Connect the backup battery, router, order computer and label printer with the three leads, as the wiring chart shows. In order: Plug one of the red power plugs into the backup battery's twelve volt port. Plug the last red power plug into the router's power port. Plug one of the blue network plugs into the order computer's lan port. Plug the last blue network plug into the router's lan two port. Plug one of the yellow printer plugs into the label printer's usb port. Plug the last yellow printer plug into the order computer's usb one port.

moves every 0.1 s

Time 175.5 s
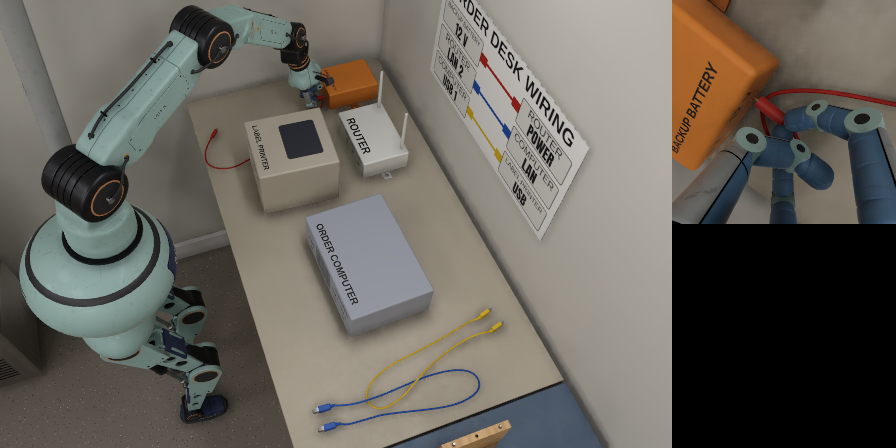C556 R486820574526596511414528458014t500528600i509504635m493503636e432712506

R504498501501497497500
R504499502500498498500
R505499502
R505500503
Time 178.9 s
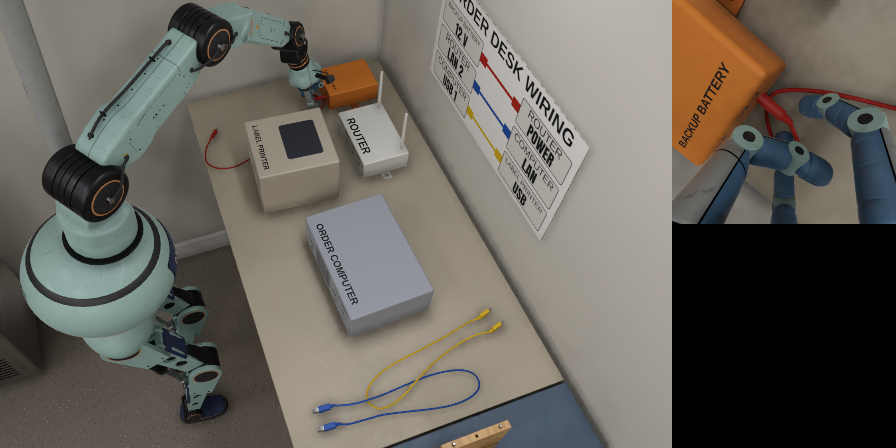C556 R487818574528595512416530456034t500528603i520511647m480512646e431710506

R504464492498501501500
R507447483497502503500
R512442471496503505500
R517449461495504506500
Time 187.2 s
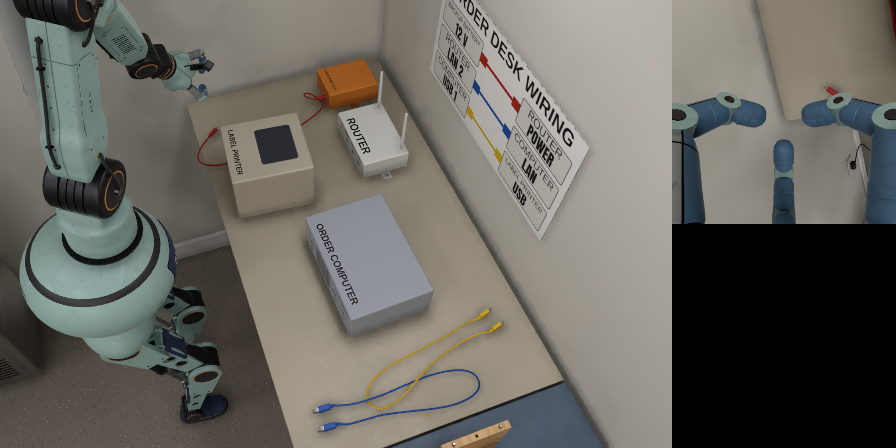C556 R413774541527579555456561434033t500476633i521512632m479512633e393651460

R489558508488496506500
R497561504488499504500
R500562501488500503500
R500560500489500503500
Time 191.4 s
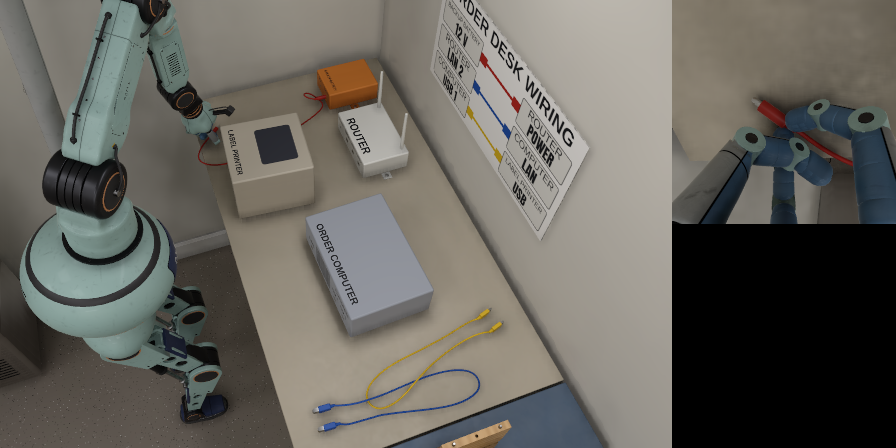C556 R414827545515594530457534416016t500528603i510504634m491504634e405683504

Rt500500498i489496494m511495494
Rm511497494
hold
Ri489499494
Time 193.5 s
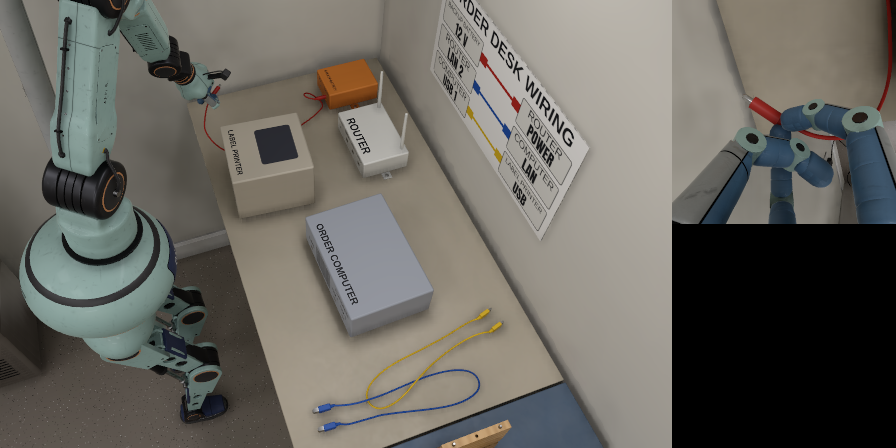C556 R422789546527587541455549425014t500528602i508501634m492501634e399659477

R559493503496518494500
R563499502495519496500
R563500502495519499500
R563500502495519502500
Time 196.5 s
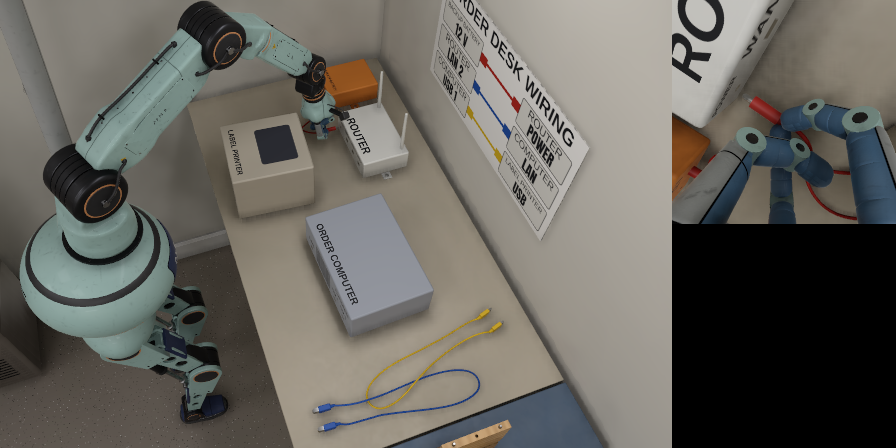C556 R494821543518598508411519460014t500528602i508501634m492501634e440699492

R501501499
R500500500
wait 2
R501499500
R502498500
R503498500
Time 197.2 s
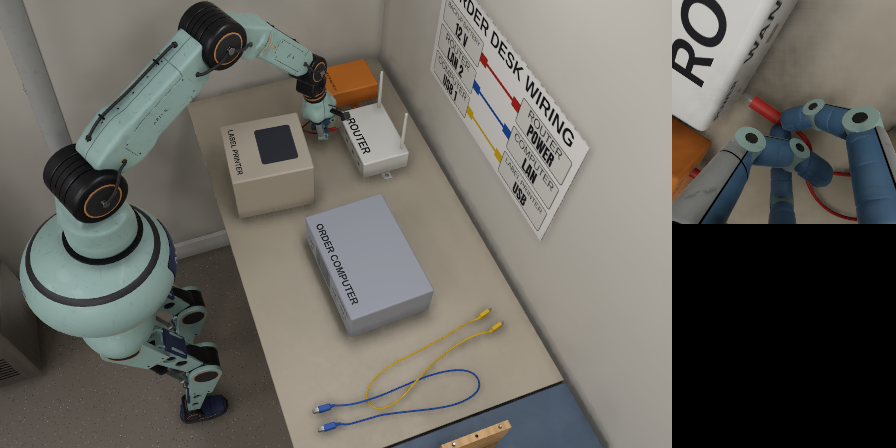C556 R494821543518598508411519459013t500528602i508501634m492501634e440699492

R504499501
R505500501
R504501501
hold
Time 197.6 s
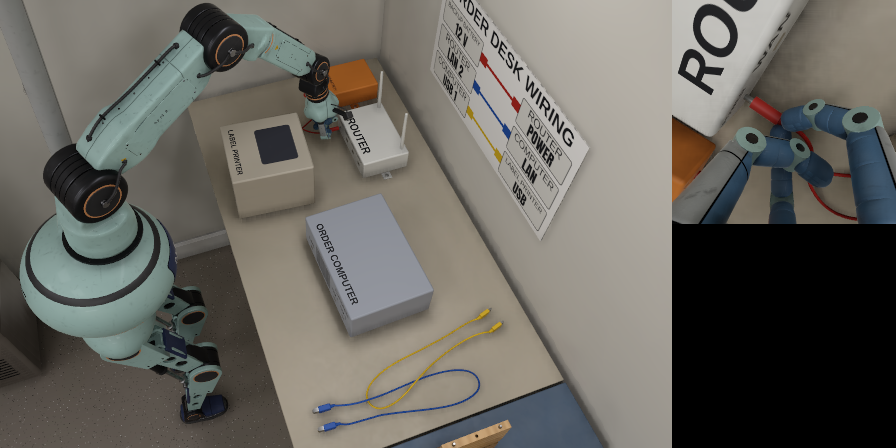C556 R496821544518598508411519459014t500528602i508502635m492501635e441700492

hold
hold
R502500501502501495500
R503501502504502491500
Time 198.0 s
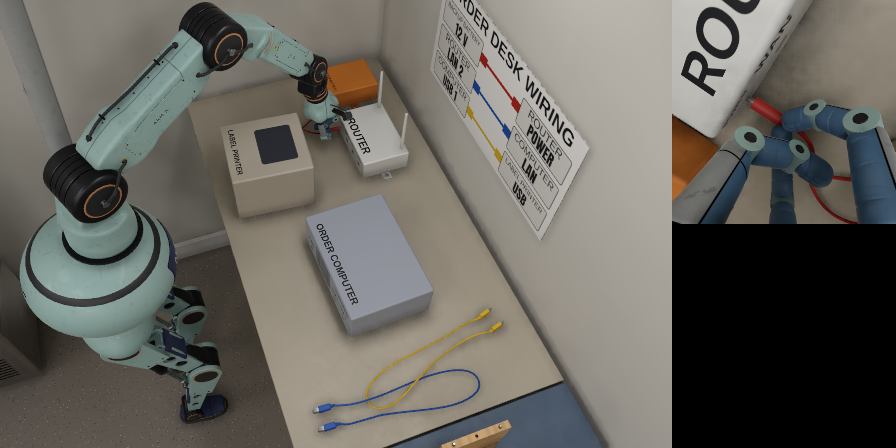C556 R496821544522597509411524461014t500528602i508503635m492502635e441699492

R502501502504502490500
R502500502503502492500
R503499502502501495500
R504499502t500500497
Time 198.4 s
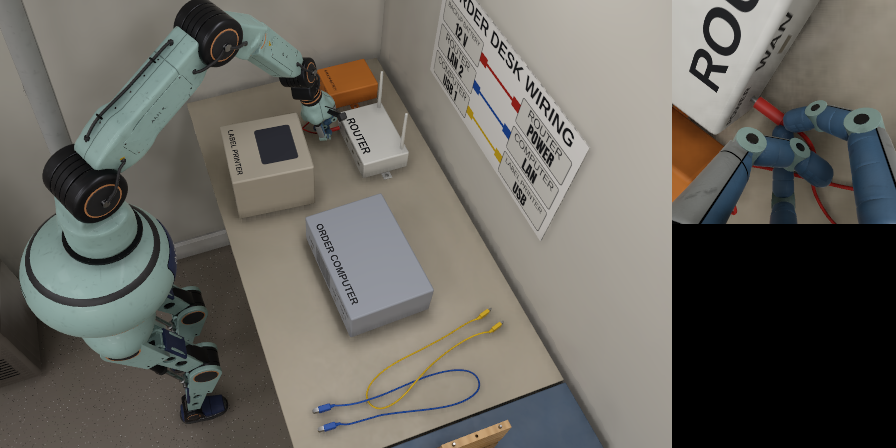C556 R497821544531594512413534464015t500528602i508504635m492504635e439697492

R504500502t500500498
R505500502
R505500502
R506499502t500500501i490495493
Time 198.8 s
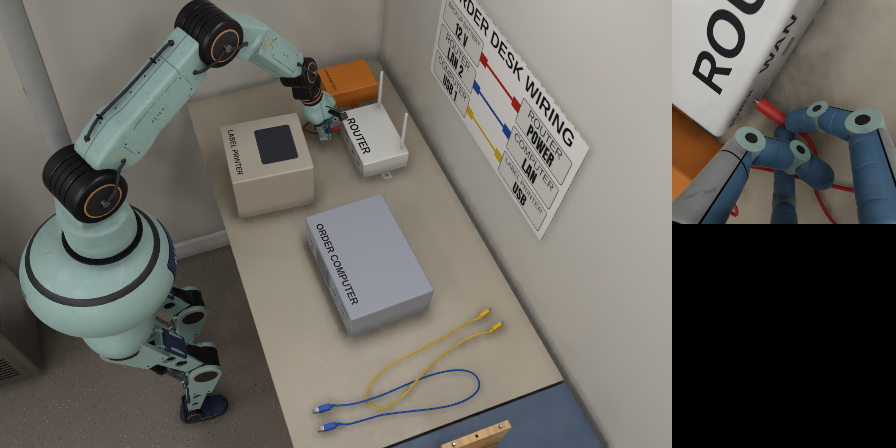C556 R497821545531594512413534463016t500528600i508506635m492505636e439698493

R506499502t500500502m510494493
R506499502
R506500502
R507500502
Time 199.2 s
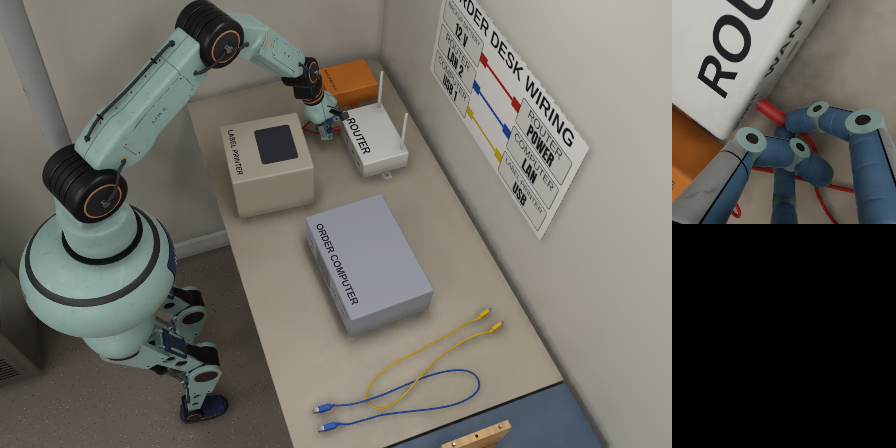C556 R498821545531594512413534464016t500528602i508506635m492505636e439698493

R506500502
R506500502
hold
R505500502
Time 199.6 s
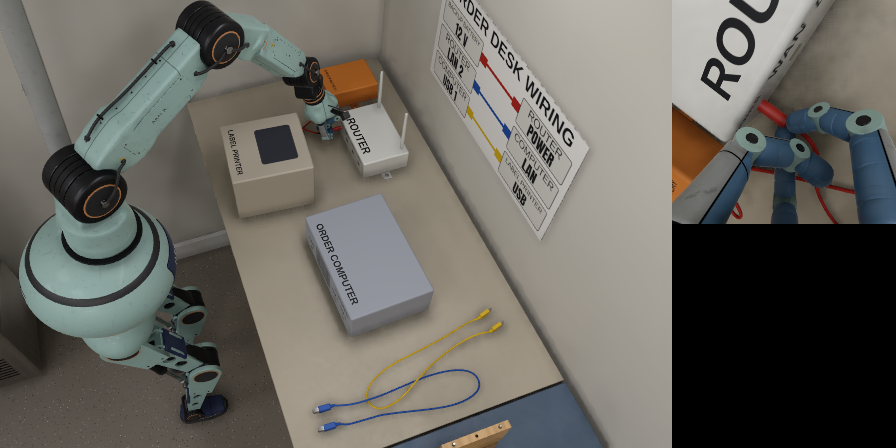C556 R499821545531594512413533463016t500528602i508507635m492506636e440699493

R501500501
R498500499
R496500498
R496499498
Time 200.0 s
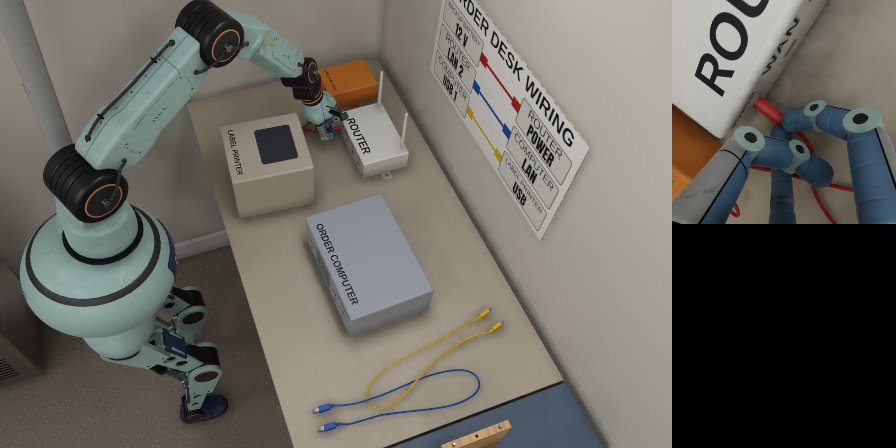C556 R498821545532594512413534464014t500528602i508502635m492501635e439698493

R497499499
hold
hold
Rt500500498i508504504m492504504
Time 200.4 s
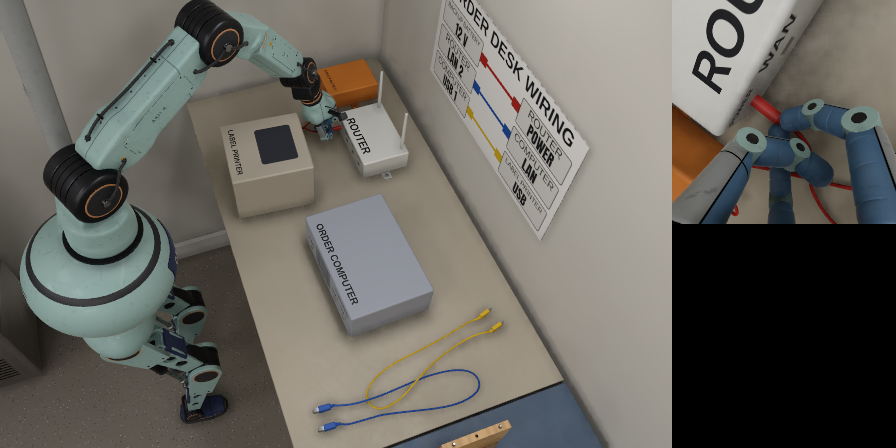C556 R497821544532594512413534464014t500528602i508501634m492500635e439697492

Ri511508505m489508505
Ri512510506m489510506
Ri513510506m487510506
Rt500500501i504504504m496505504
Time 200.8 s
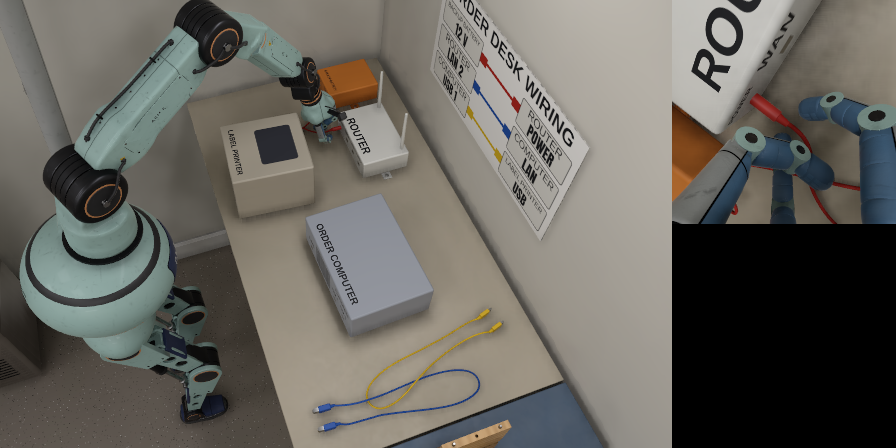C556 R497821544532594512413534464036t500528600i522512642m478511642e439697492

Rt500500502i499500503m501501503
Rt500500502i496498503m503500503
Ri498499503m502500503
Rt500500501i499500502
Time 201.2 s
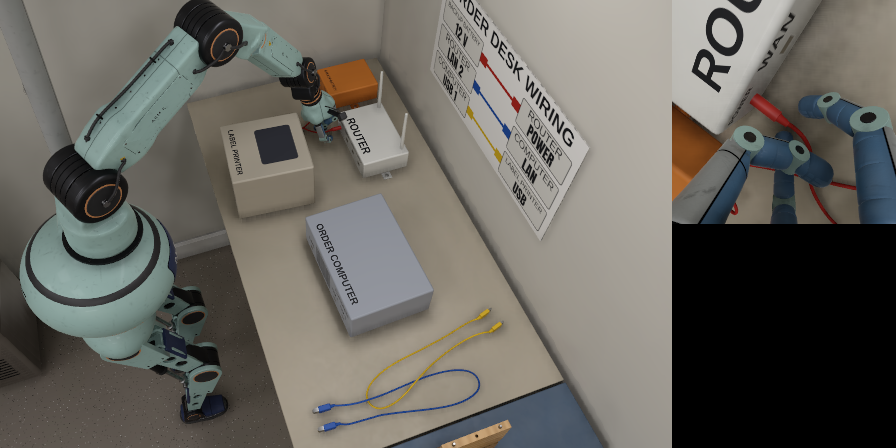C556 R497821544532594512413534464034t500528602i520511646m480512646e439697492

hold
hold
R500492500
R500481499501501499500
R500463495503505498500
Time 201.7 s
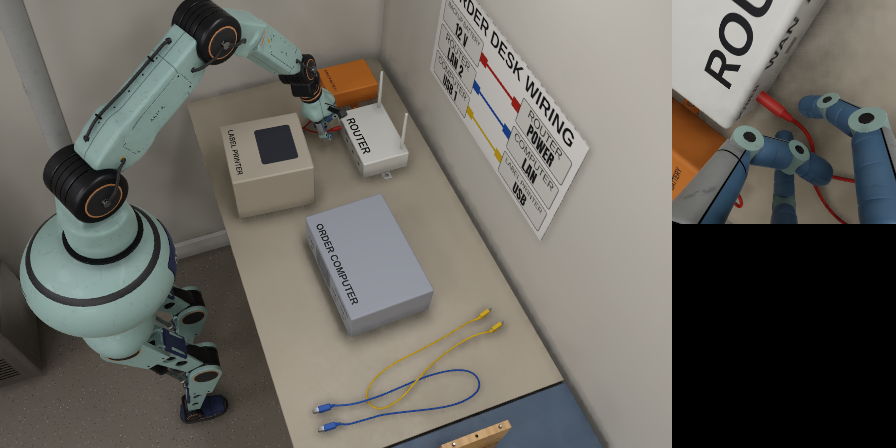C556 R497817544532594513413535464033t500528603i520511646m480511646e438694491

R500448489504509498500
R501446474503516500500
R502454459502523503500
R503466448501527505500
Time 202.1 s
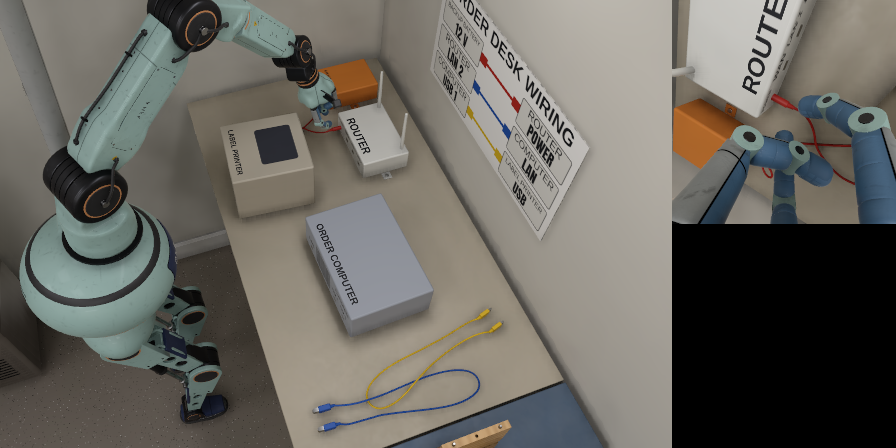C556 R498796534535593510408536487033t500528603i520511646m480512646e432678481

R504475441500529505500
R503483437499529505500
R503488435498529506500
R503491435498528505500
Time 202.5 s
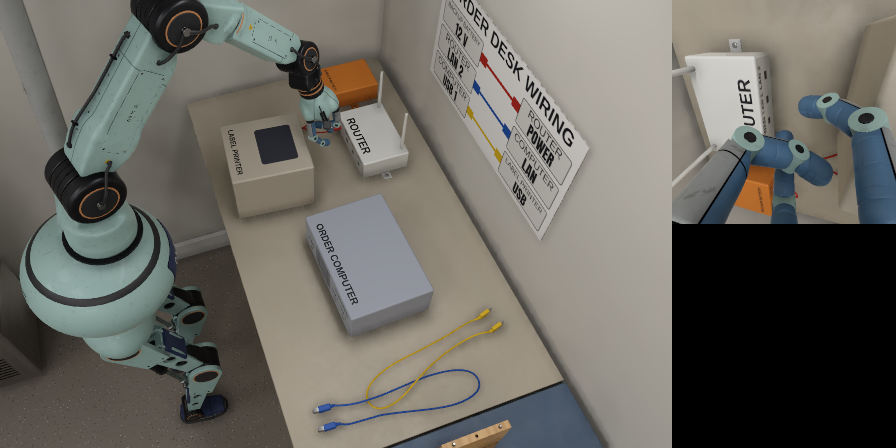C556 R499787506529595496408529527033t500528603i520511646m480511646e429669468

R503494435497529505500
R503495434497530505500
R503496434497530504500
R503497435497530503500
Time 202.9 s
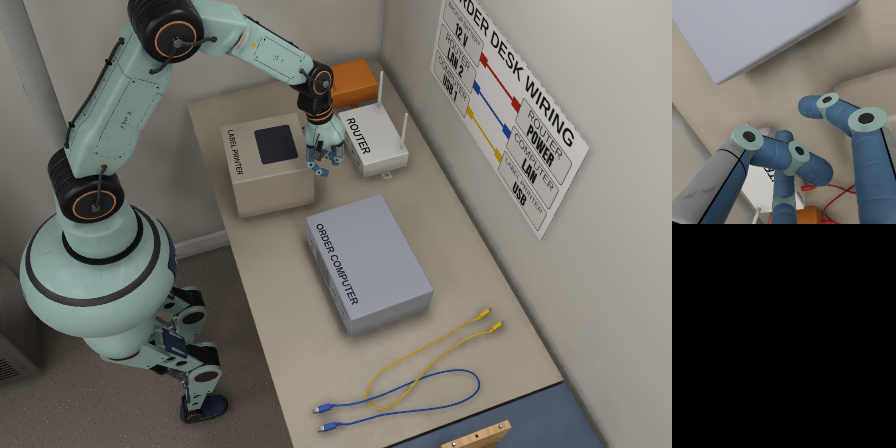C556 R500784478519597483426525563033t500528603i520511646m480511646e430665458

R503498434498531503500
R503498433498531503500
R502498434497531502500
R502499434497531502500
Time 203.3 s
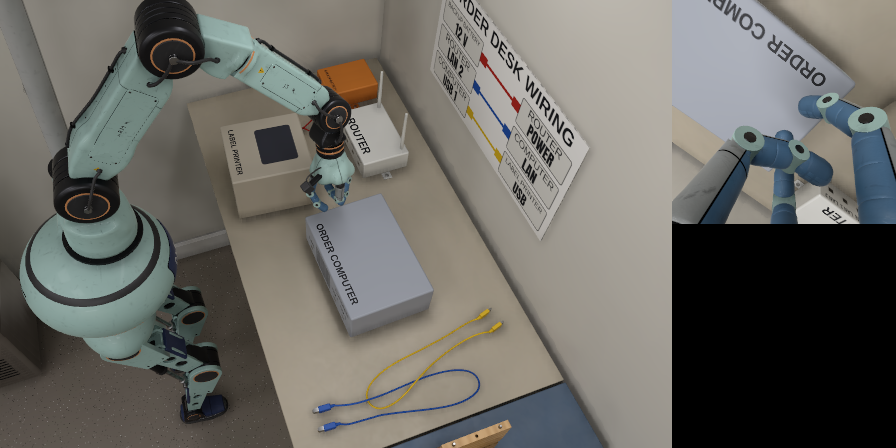C556 R501783449505597476461525589033t500528603i520511646m480511646e434665448

R502500434497531501500
R503501434497532501500
R503502434497532501500
R503502433497532500500
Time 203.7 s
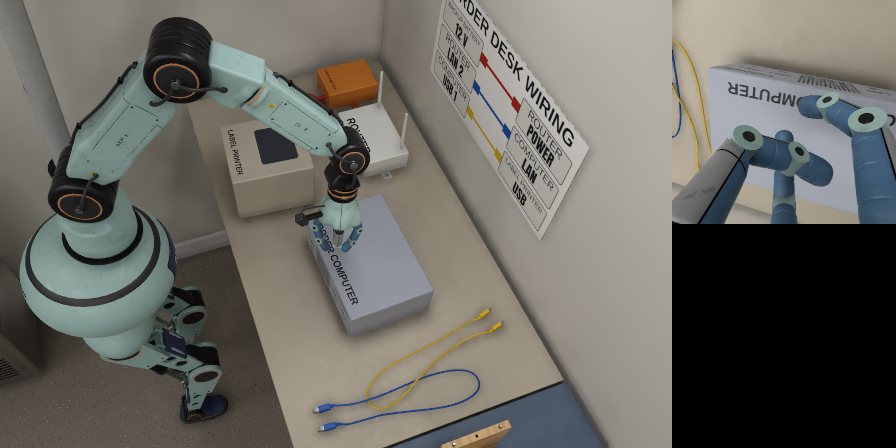C556 R501783423493596474501527596033t500528603i520511646m480511646e439668437

R503503434497532499500
R503504434497532499500
R502505435496532499500
R502506434496532498500
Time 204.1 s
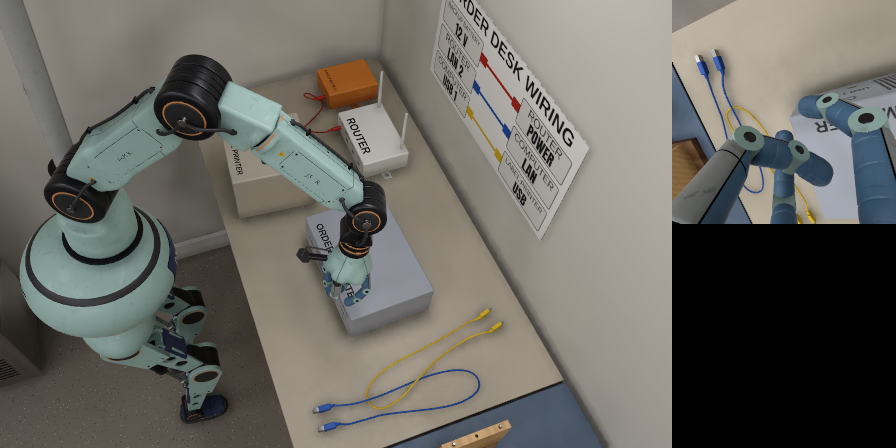C556 R502785391480595477551530581033t500528603i520511646m480512646e446675423

R503509434496532498500
R503513434496533498500
R503518438497532498500
R503530446497531499500
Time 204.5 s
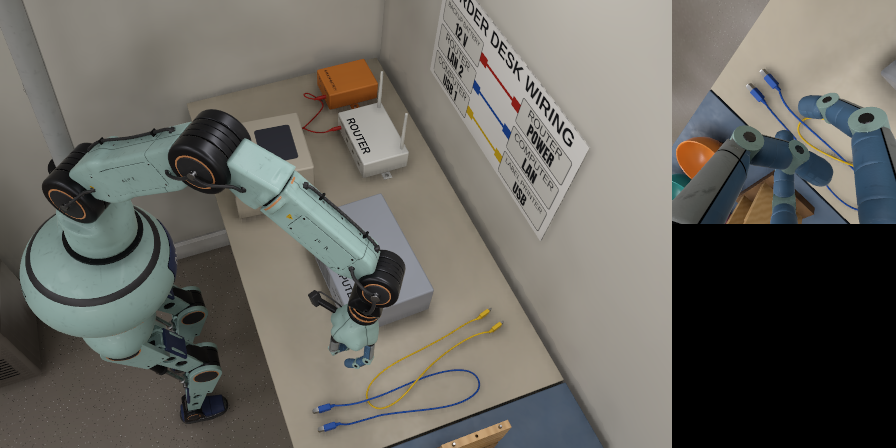C556 R503789366473595484581531550033t500528603i520511646m480512646e452688405

R502541458498527501500
R502542476499517502500
R501535491500507502500
R500519499500502501500
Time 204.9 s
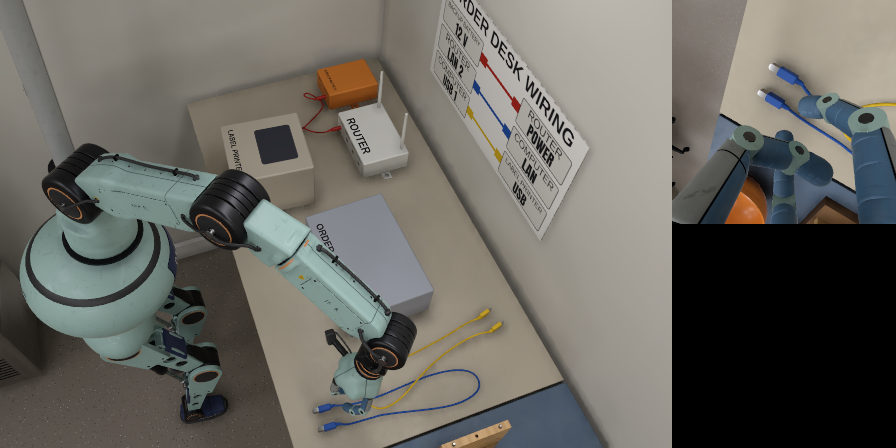C556 R504807351467594493592534520033t500528603i520511646m480512646e458707394

R500506501
hold
hold
R500502501500496499500t500490511i501501492m499500492
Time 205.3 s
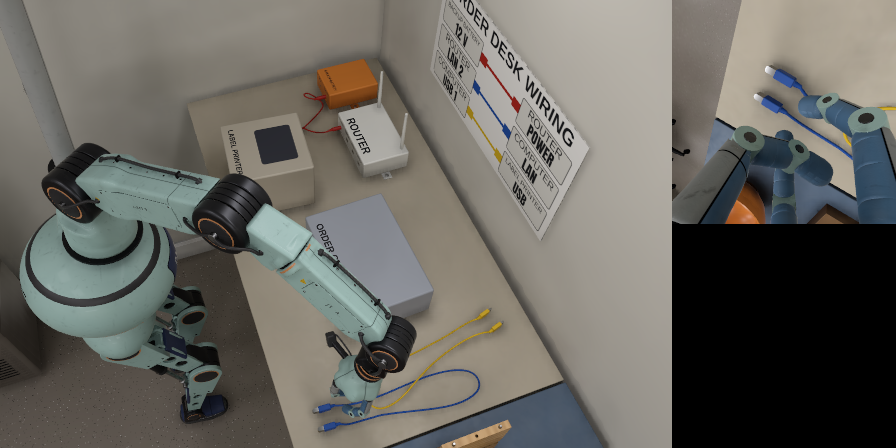C556 R503808351467594493592534520033t500528603i520511646m480512646e458708394

R500505502499493499500t500463526i503502489m497502489
R500508502499493500500t500453528i503502490m497502490
R500511501500495500500t500465516i502501494m498501494
R500511500500496500500t500480507m500500497
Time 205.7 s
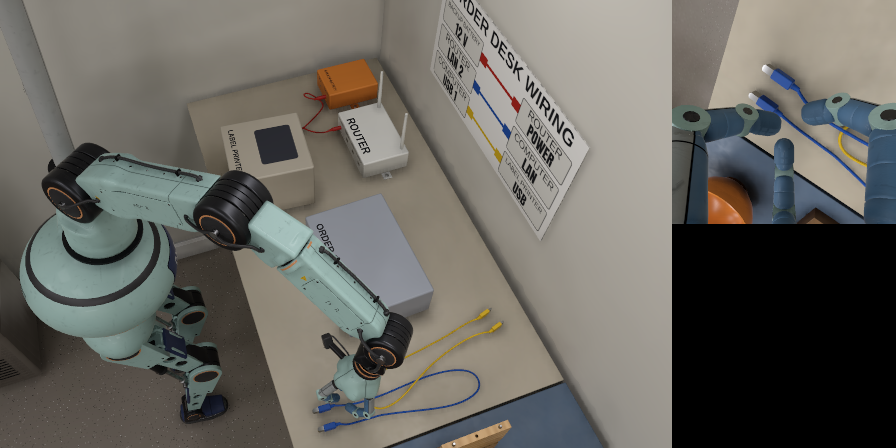C556 R503812351468594489590534528027t500484632i521512634m479512635e459708395

R500511500500497500500t500491502m500500498
R500510501i500500499
R500508501500499500500
R501506500t500500499
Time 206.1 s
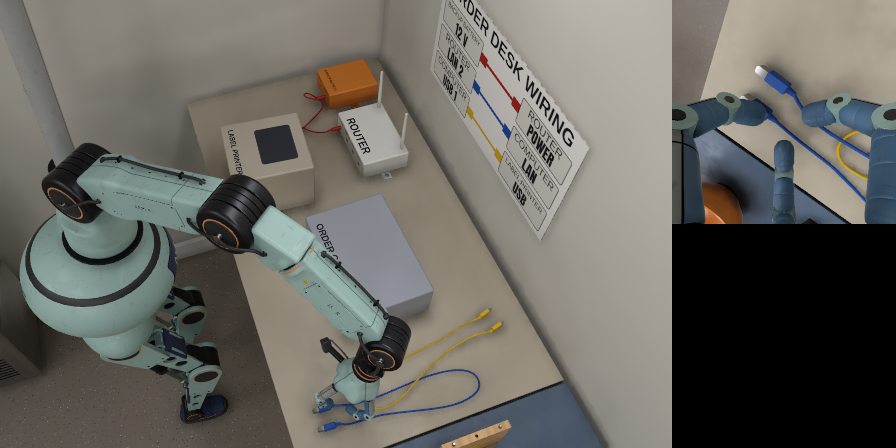C556 R503816351468594488589534530033t500475634i521512633m479512633e459710395

R500504500500499501500
R500502500
hold
hold
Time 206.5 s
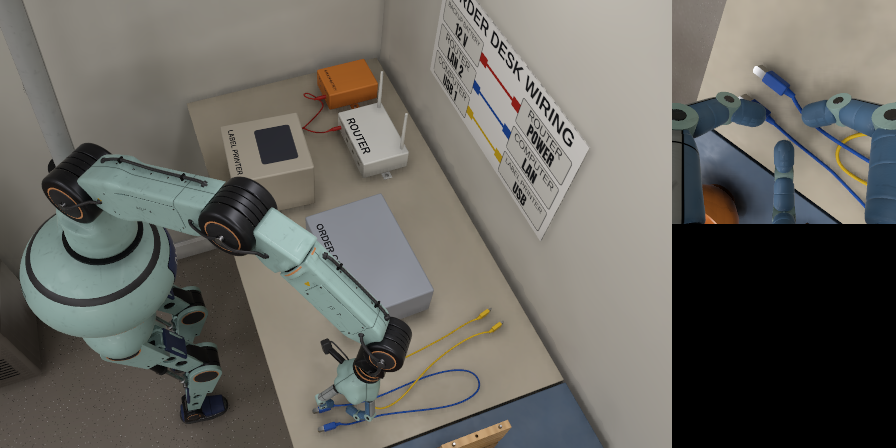C556 R504817351467594488588535531033t500475633i521512632m479512633e460712395

Rt500508502
Rt500509506
Rt500515499
Rt500520490
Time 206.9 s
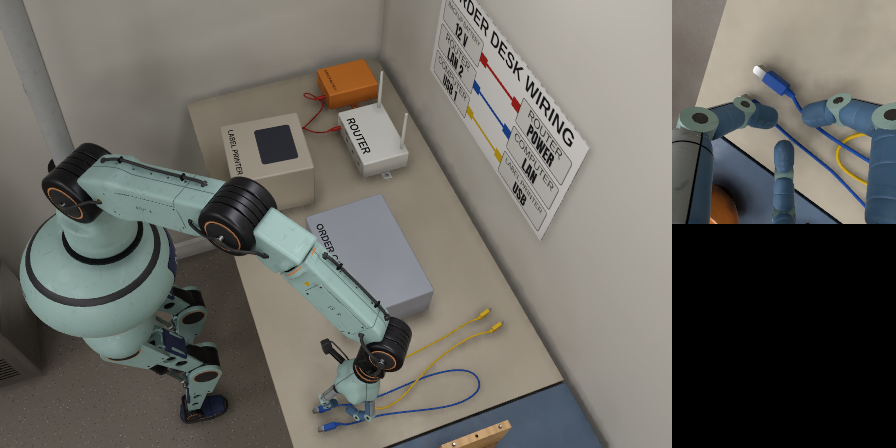C556 R504817351467594488588535531024t500489635i521512632m479512633e460712395

Rt500520489
Rt500519487
Rt500517485
Rt500516484
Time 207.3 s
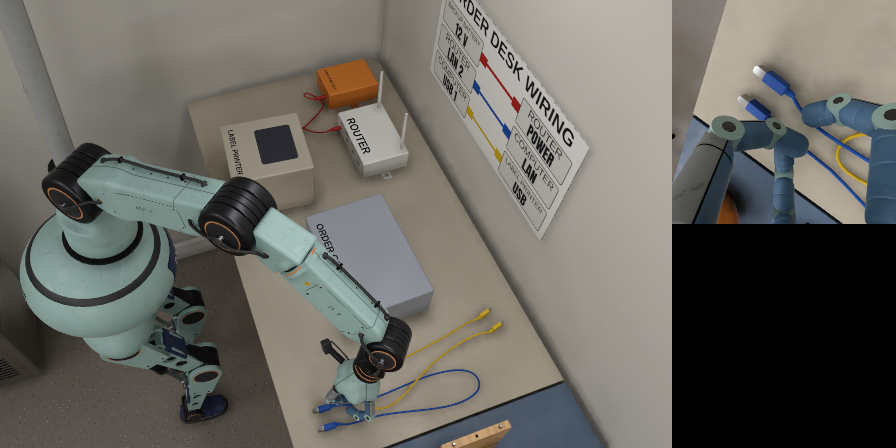C556 R504817351467594488588535531026t500514616i521512632m479512633e460712395

Rt500514483
Rt500511486
hold
hold
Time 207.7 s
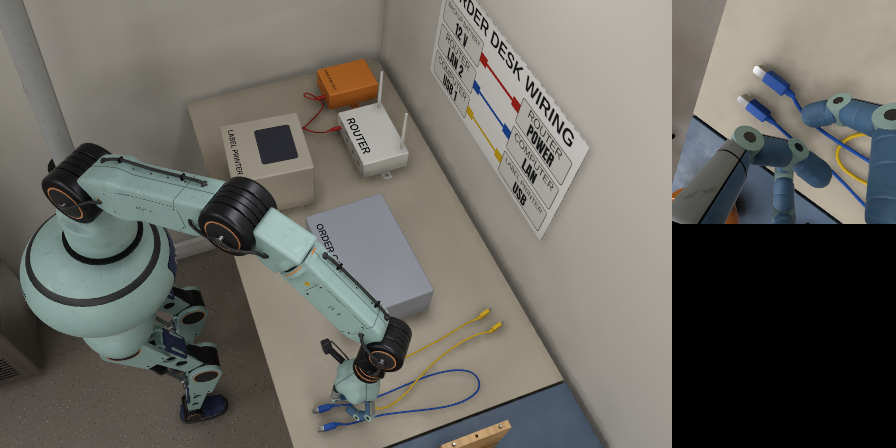C556 R504817351467594488588535531035t500527601i521512632m479512633e460712395

R491505500501501499500t500501499
R482510499501502498500t500501501
R480513499
R483514499500502499500t500500502
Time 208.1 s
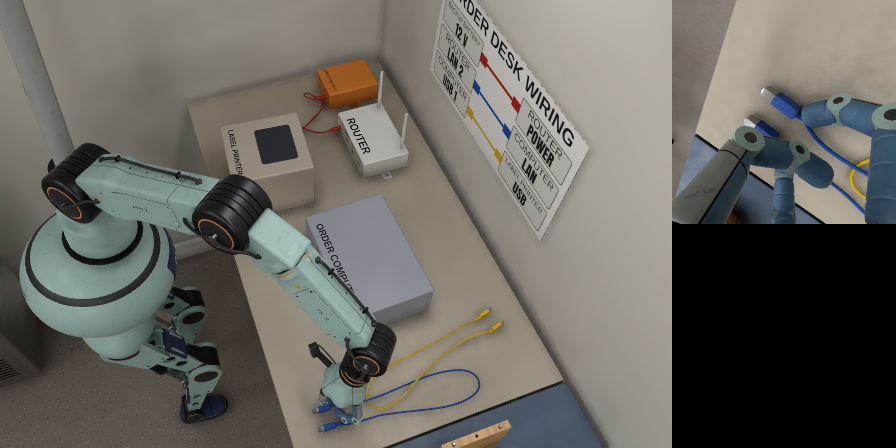C556 R497822351469594490590533530035t500528601i521512632m479512633e458709394

R490514500t500500501
R497512500
R500508500
hold
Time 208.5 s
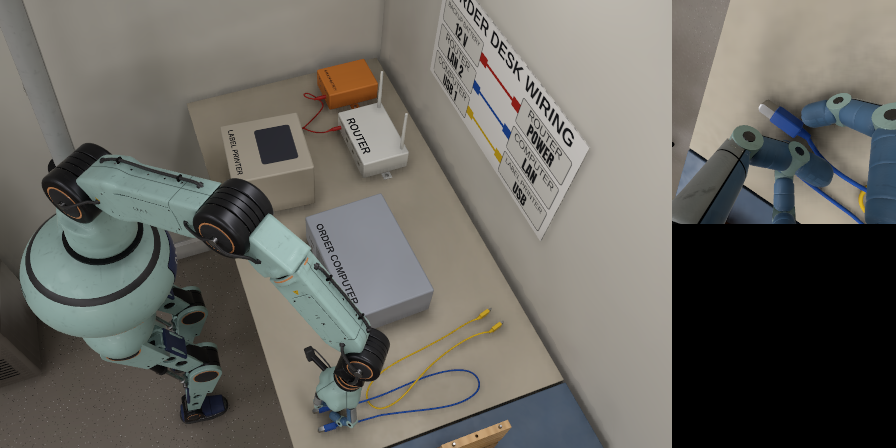C556 R495826351469595490590532529035t500528602i521512632m479512632e458710393

hold
hold
Ri493496502m507496502
hold
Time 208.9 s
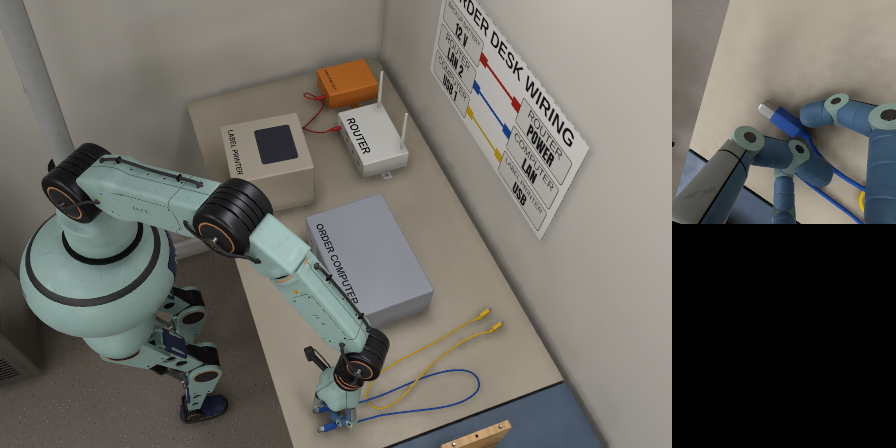C556 R495826351469595490590532529031t500528602i518510634m482511634e458710393

Ri493496502m507496502
Ri491495499m508495500
Ri491495497m509495498
Ri490494496m510494497
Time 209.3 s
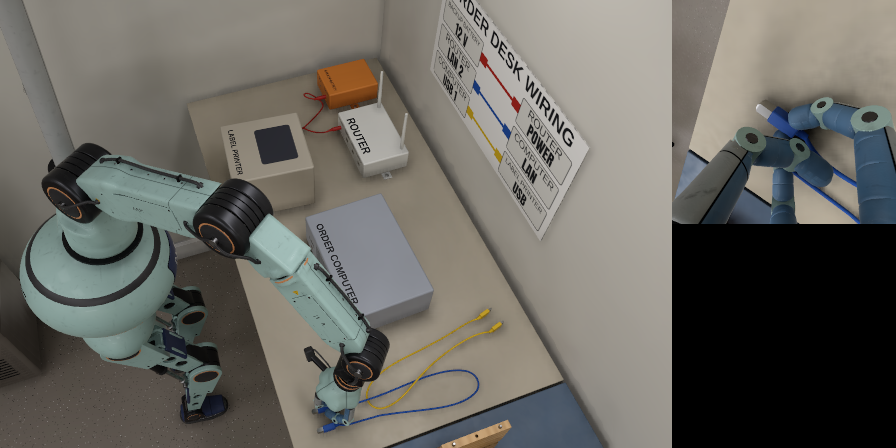C556 R495826351469595490590532529021t500528602i512505635m488505635e458710393

Rt500500499i489495495m511495495
Rt500500498i488497495m511497495
hold
Ri489499494
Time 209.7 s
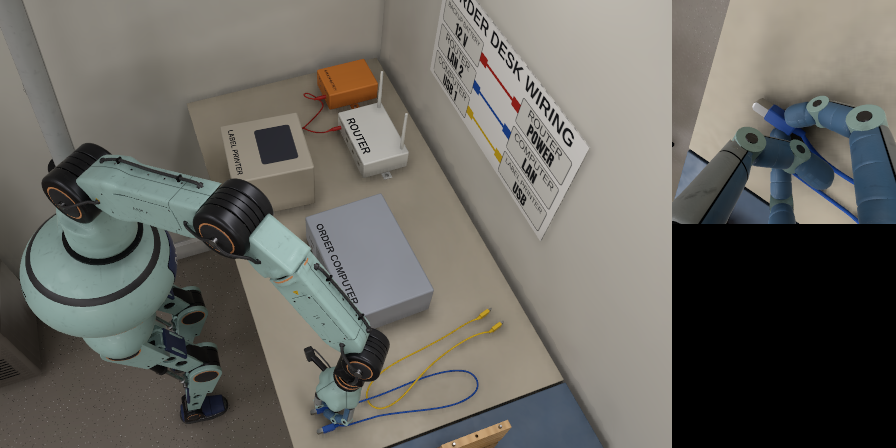C556 R495826351469595490590532529019t500528600i512503636m488503636e458710393

Rt500500501m511499494
hold
R500499500
R500493500
R500486500
R500481500
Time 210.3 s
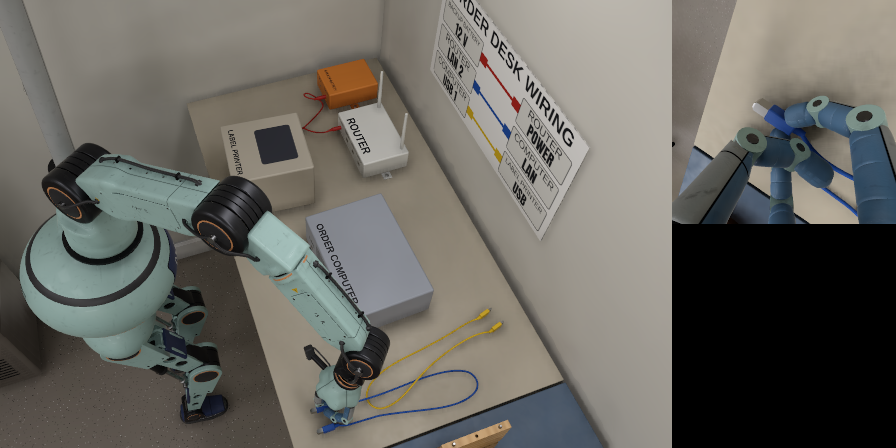C556 R495823351469595490590532529019t500528601i512503636m488503636e458708393

R500479500
R500486500
hold
hold
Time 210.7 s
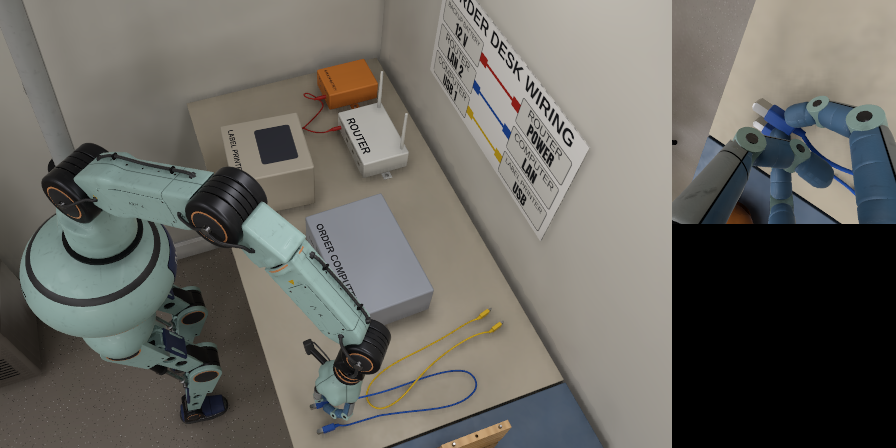C556 R495817351469595490590532529020t500528601i512503636m488503636e456704394

hold
hold
R500492502499506499500
R502483505499512497500
R505474516498519495500
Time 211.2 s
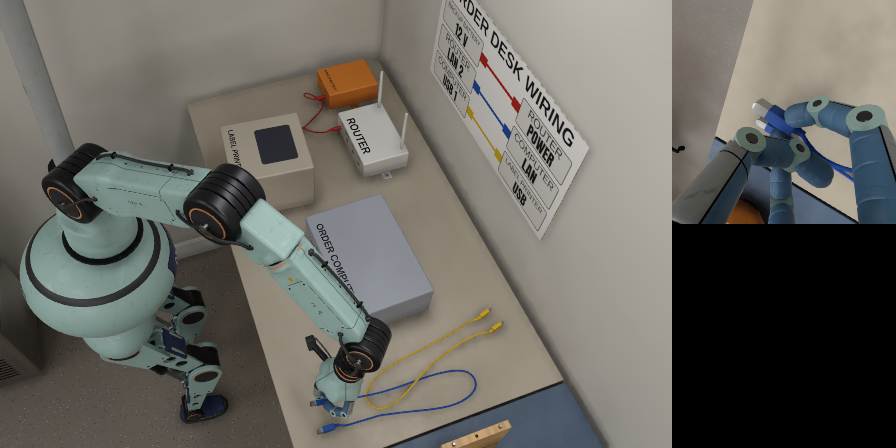C556 R496814352470595492593531520019t500528602i512503636m488503636e455701394

R509470528497524494500
R514471540498524494500
R517476548500522495500
R518482552501519496500
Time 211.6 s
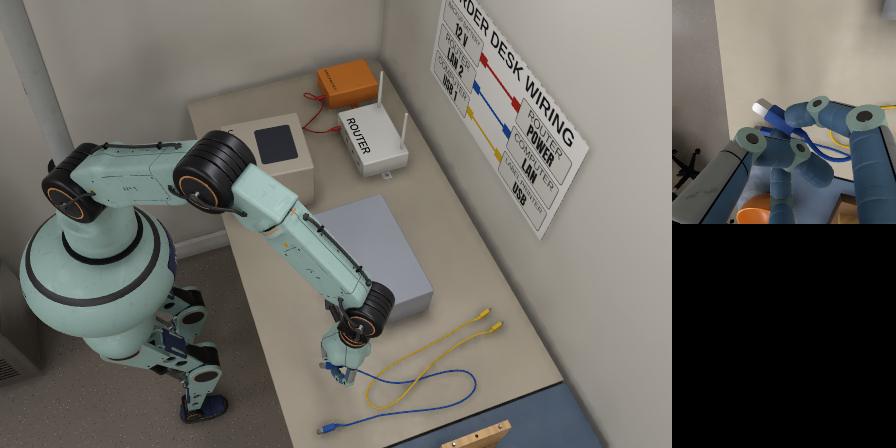C556 R501802369477597498596522486020t500528601i512503636m488503636e453690403

R519487554501517497500
R520490555502516498500
R520493556502515498500
R520496555502515498500
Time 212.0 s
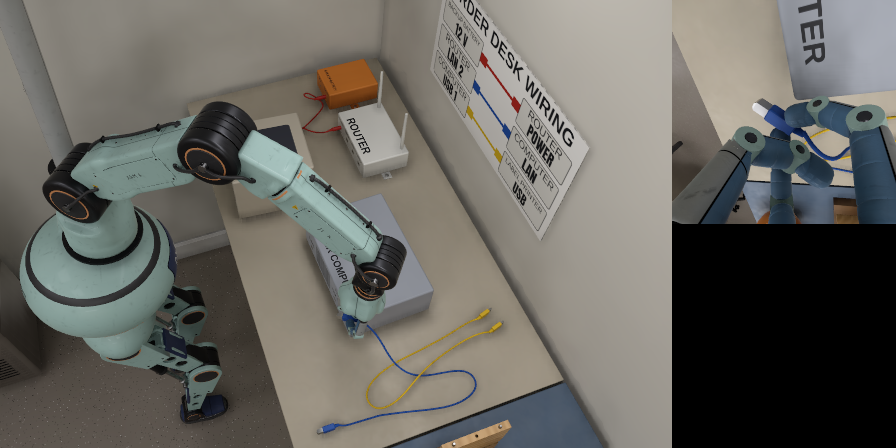C556 R510797393481598504591519463020t500528601i512503636m488503636e454686414

R520498556503516499500
R520501555503518500500
R520504553503521500500
R517508545504525501500
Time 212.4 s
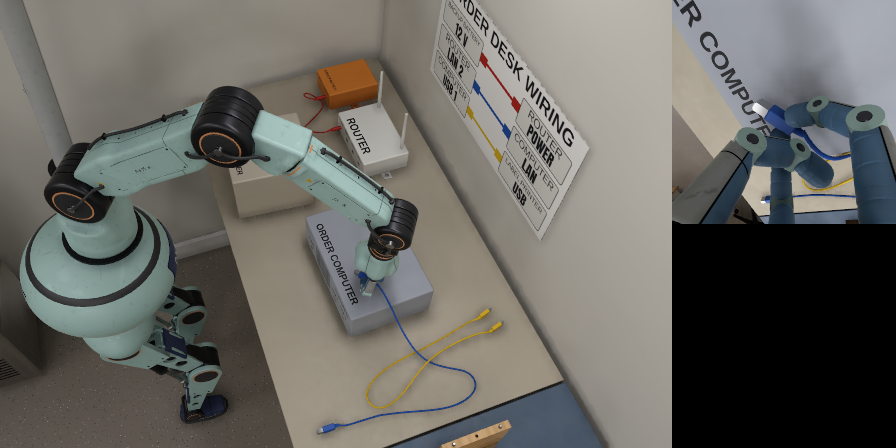C556 R519797417484598512578520440019t500528601i512503636m488503636e457688423

R513510534504526503500
R508509519503521503500
R504506508502515502500
R501503502502508501500
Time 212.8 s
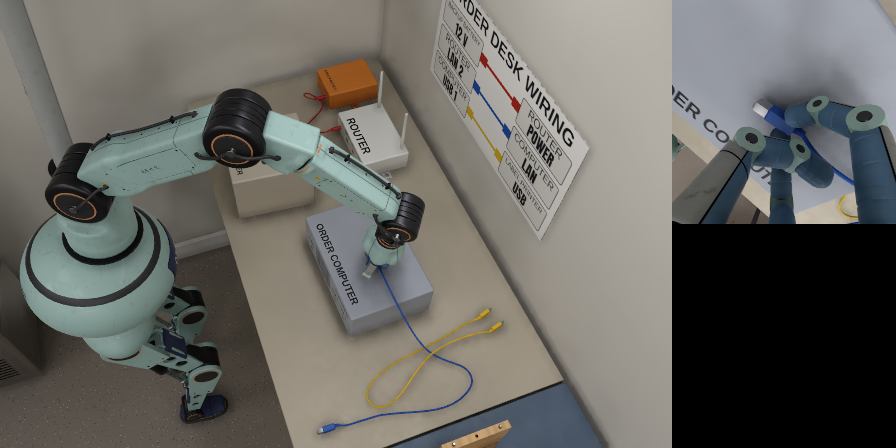C556 R523801427485597521555526420020t500528601i512503636m488503636e460692425

hold
hold
hold
Rt500500501i507505499m493505499
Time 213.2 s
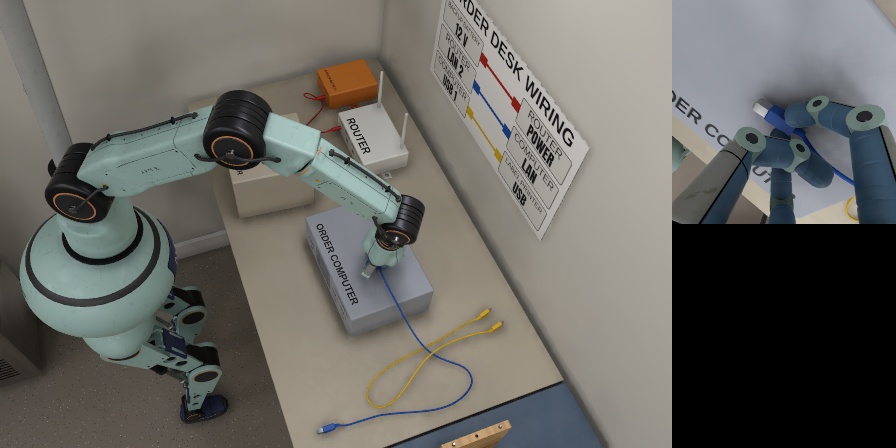C556 R523801427485596522553527419019t500528602i512503636m488503636e460693425

Rt500500499i511509505m490509504
Rt500499498i513511507m487511507
Ri508507505m492507505
Ri500501503m500500503
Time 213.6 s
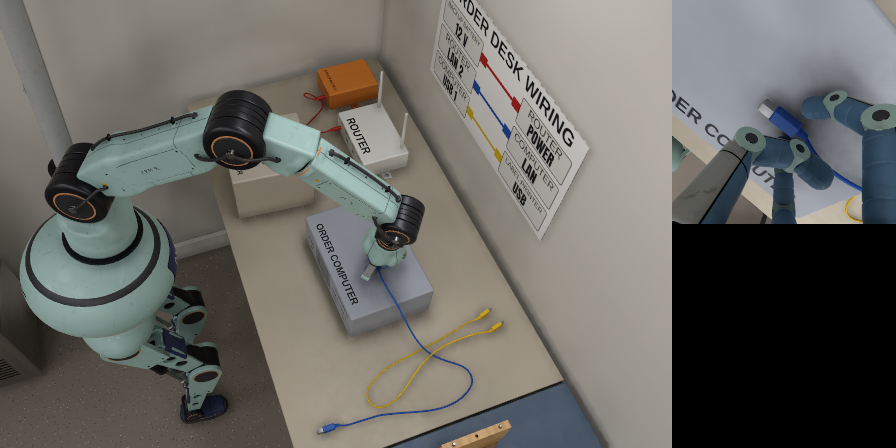C556 R523801427486596522553527419037t500527600i523512641m477513641e460693425

Ri493497502m507496502
Rt500501501i493496502
Ri493496502m507496502
Rt500501502i494497502m506496502
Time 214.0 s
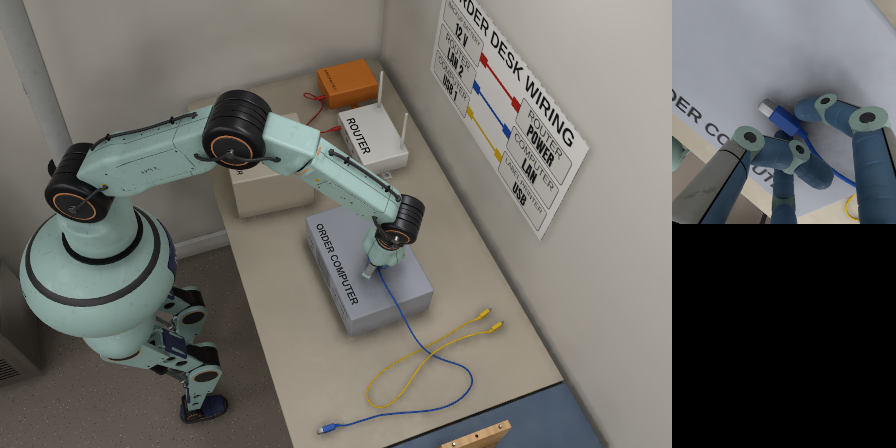C556 R523800427486596522553526419027t500528601i516508643m484509643e460692425

Ri499500503m501499503
Ri506504503m494504503
hold
hold
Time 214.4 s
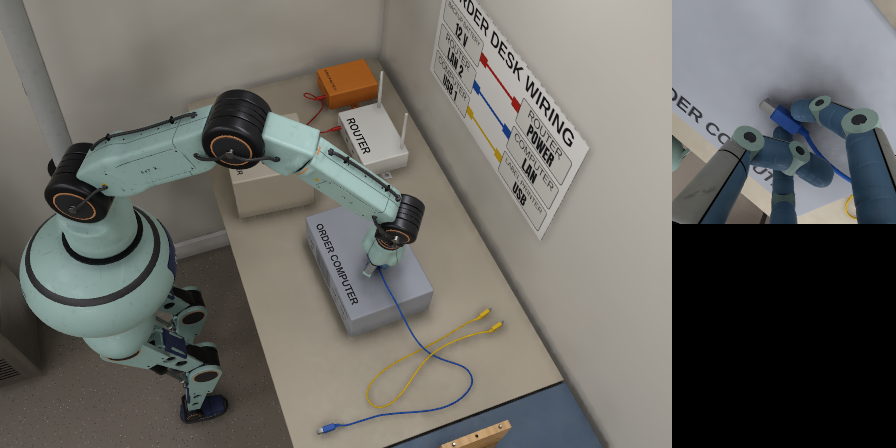C556 R523800427486596522553526419025t500529602i515508645m485507645e460692425

R500498500
R500493500
R500487500t500500499i504502499m496503499
R499482500i501501499m499501499
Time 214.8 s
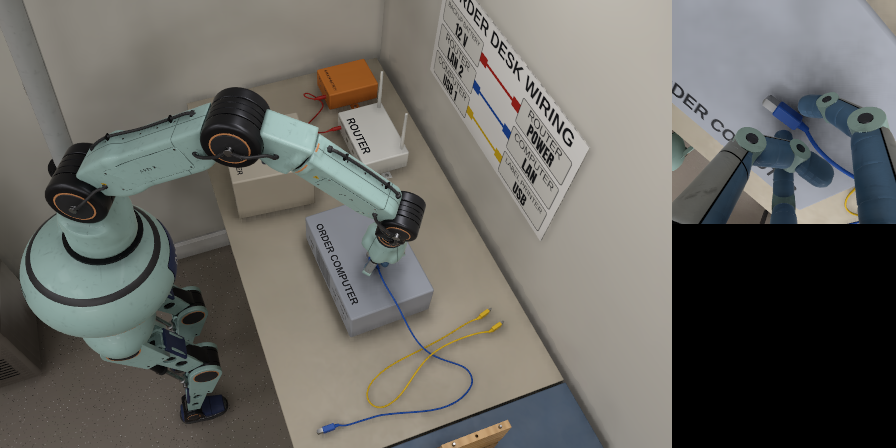C556 R523797427486596522553527419034t500529602i520511646m480511646e459691425

R500478500
R500476500t500500501i499500501m501500501
R500485500
R500495500
